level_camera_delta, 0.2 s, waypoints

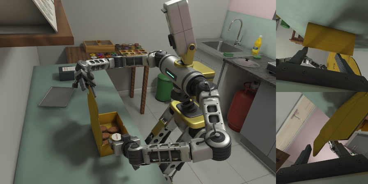R -206 510 864, 37 24 -90, 51 75 42, 70. L -37 658 701, -35 44 83, -92 0 -38, 86. Base. Camera 742, 4 49 87, 100 -7 0

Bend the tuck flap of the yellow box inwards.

R500505496493496519500 L501513498497500498499 B500500500
